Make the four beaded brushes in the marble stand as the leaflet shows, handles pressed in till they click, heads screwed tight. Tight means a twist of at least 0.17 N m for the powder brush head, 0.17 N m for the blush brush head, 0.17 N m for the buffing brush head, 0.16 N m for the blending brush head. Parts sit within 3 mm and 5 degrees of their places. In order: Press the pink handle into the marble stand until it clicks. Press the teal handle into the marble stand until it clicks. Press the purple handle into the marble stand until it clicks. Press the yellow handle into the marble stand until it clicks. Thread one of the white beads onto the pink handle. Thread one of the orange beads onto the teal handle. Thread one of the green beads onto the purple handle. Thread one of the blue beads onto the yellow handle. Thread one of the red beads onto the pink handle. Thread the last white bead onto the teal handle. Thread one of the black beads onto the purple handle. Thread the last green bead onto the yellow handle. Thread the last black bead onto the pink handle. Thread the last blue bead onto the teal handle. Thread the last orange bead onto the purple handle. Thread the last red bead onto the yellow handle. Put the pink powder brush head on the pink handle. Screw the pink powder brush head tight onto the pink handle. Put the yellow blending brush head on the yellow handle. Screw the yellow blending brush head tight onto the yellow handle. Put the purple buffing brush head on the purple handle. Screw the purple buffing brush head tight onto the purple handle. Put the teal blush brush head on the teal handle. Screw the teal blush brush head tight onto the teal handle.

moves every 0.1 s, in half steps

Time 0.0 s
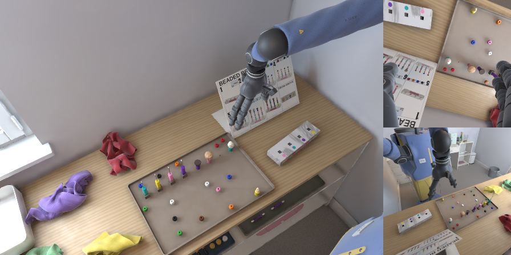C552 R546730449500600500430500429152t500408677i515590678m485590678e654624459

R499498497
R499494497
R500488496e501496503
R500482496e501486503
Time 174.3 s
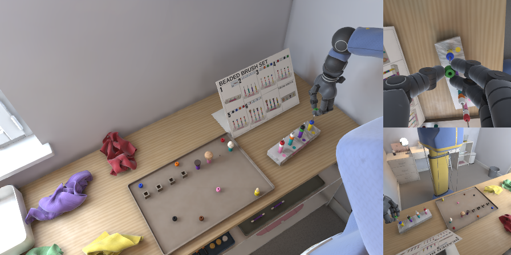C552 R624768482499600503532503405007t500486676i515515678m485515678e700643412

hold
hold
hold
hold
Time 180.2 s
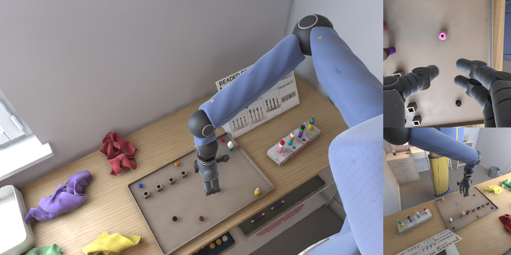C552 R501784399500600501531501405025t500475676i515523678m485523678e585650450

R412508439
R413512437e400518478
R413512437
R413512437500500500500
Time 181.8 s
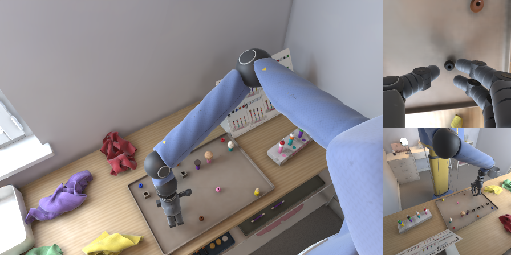C552 R468804377499600503532503405024t500476676i515523677m485522678e543668436

R499534497t500503500i500498500m500498500
R499530497502500501500t500503499m500498499
R500516496t500498501i500500501m500502501
R499502497m500502501
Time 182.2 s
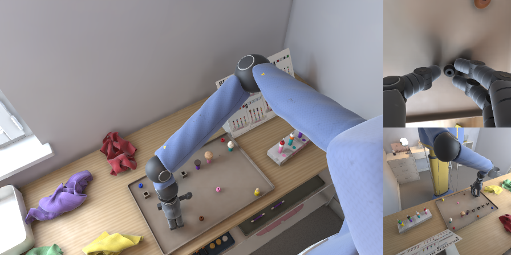C552 R468809377499600503531504405021t500477676i515521677m485520678e542672435

Ri500502501m500503501
Rt500504500i500497500m500497500
Rt500505500i500496501m500496501
Rt500505500
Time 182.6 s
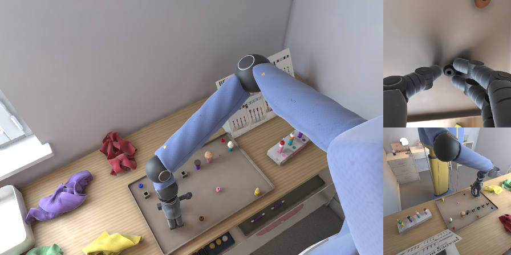C552 R468809377499600503531504405016t500480677i515518678m485518678e542672435

Rt500505500i500496500m500495500
R500502500t500505500i500495500m500494500
Rt500501500i500498500m500494500
Ri500499500m500494500
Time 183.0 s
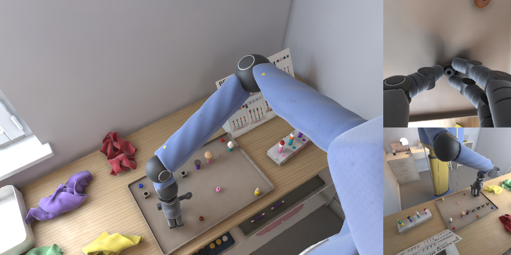C552 R468809377499600503531503405009t500483677i515517678m485513679e542672435

Rm500494500
Rt500504499i500498499m500499499
Rt500507498i500496499m500499499
R501498498
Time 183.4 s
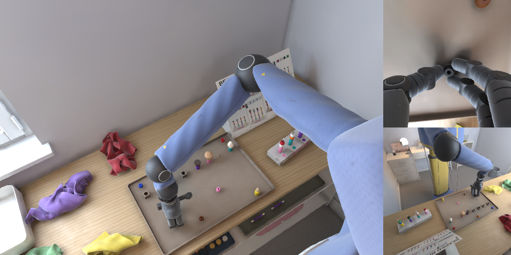C552 R468809377499600503531504405008t500484677i515517678m485511678e542672435

R501476498m500498499
R501454498e501468507
R501444498i500495498
R500452496
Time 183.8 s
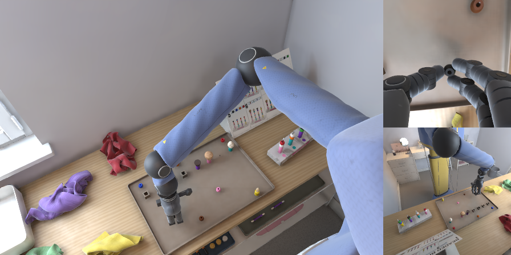C552 R468800377498600504531504405007t500484677i515517678m485511678e543666436

R499472497
hold
hold
R499498497
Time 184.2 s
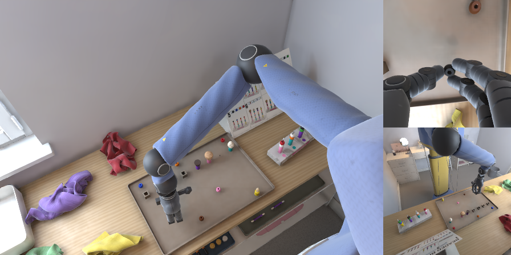C552 R468798377498600503531504405007t500484677i515517678m485511678e543664437

R504496500
R525490512
R550484529
R571478541
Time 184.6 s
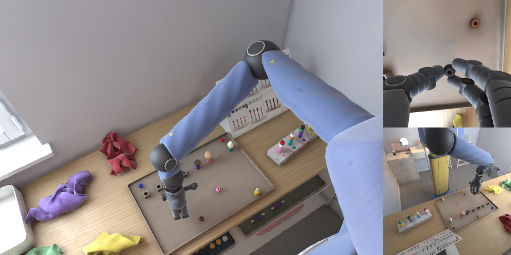C552 R475796382498600504531504405007t500484677i515517678m485511678e549663439

R585474550e591470537
R587472554
R587472554
R587474554
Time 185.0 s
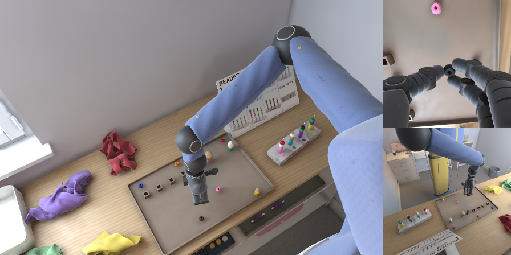C552 R495790394498600504531504405007t500484677i515517678m485511678e570657447

R587474554e608472521
R588474552e609466518
R587472554
R587472554
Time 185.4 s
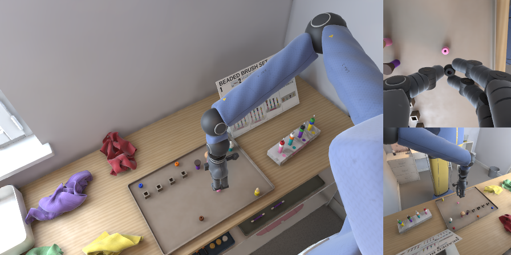C552 R514785406498600503532504405007t500484677i515517678m485511678e595650451

R589472554
R587472554e618474495
R588474552e616472490
R586474553
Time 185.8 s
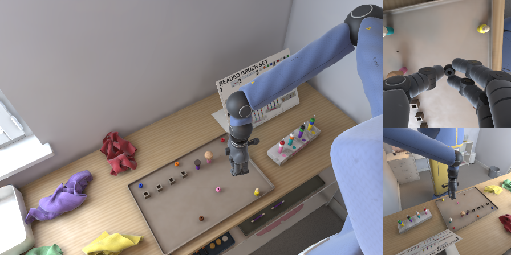C552 R534780419498600503531504405007t500484677i515517678m485511678e621644450

R587474554
R587472554
R588472552e613482468
R587472554
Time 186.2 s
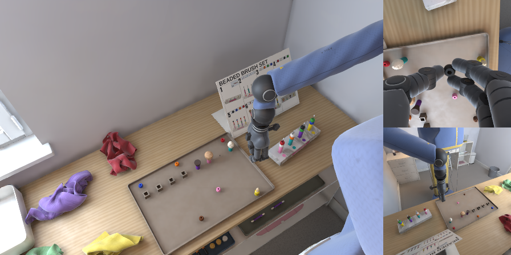C552 R553774431498600503532504405007t500484677i515517678m485511678e647641444

R585472555
R587474554
R587472554
R585472550e586496451
